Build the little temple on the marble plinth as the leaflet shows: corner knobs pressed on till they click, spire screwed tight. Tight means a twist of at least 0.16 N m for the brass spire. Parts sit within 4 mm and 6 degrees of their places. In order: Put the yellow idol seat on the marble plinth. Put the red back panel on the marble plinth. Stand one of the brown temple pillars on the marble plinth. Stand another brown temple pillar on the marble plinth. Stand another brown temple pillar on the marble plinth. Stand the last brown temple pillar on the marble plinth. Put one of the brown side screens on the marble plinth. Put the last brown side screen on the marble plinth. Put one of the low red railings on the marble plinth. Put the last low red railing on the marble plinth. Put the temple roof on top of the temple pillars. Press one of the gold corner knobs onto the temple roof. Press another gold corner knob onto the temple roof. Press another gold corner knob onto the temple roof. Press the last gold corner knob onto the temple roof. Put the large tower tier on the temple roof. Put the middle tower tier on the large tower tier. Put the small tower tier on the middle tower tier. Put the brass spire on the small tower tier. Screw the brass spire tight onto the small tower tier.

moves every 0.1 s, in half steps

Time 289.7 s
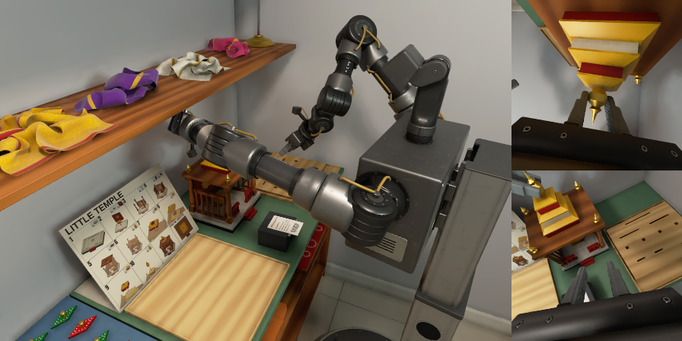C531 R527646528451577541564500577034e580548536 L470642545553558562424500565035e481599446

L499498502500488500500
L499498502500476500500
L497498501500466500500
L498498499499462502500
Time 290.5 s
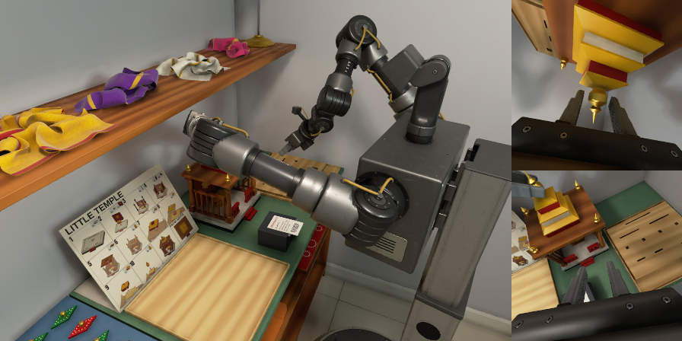C531 R527646528451577541564500577034e580548536 L469642545522558579404500527044e475589430

L497500501500458500500e503474486
L497500501500458500500
L497498501500458500500
L498500499500458500500
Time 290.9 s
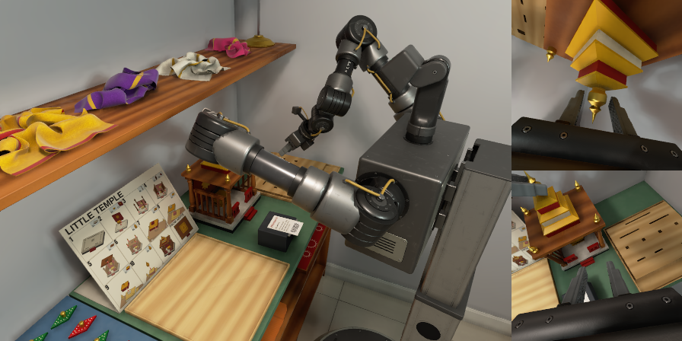C531 R527646528451577541564500577034e580548536 L468642545501558582400500501044e476584428

L496500499500460500500
L496500499500460500500
L498500499500458500500
L498500499499458502500
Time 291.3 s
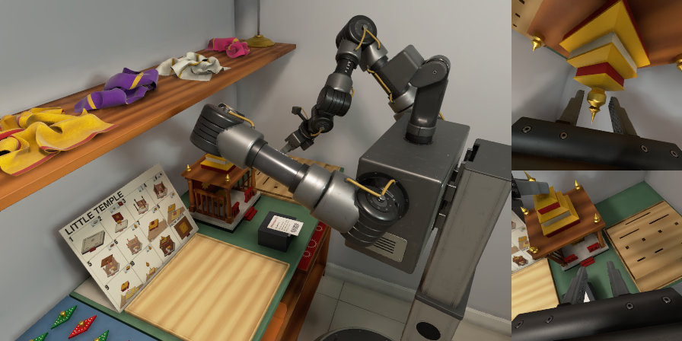C531 R527646528451577541564500577034e580548536 L467642545475558578405501469044e479581432

L497498501499460502500
L498498499500458500500e540478553
L498500499500458500500
L499500497498458499500
